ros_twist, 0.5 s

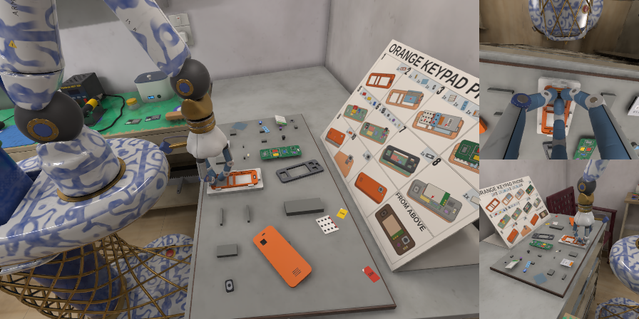R 354 -53 42, 0 0 -100, 53 85 0, 8, tips 0 -12 146, 10 6 146, -11 6 147. Base. Camera 373 -513 453, 8 77 -63, 97 -21 -12

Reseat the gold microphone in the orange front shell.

twist: {linear: {x: 0.000, y: 0.000, z: 0.000}, angular: {x: 0.00, y: 0.00, z: 0.00}}
gripper: {position: 0.000}
thumb: {thumb_x: 0.000, thumb_y: 0.007, thumb_z: 0.002}
index: {index_x: -0.006, index_y: -0.004, index_z: 0.001}
middle: {middle_x: 0.015, middle_y: -0.009, middle_z: 0.001}
cmd_vel: {linear: {x: 0.000, y: 0.000}, angular: {z: 0.000}}
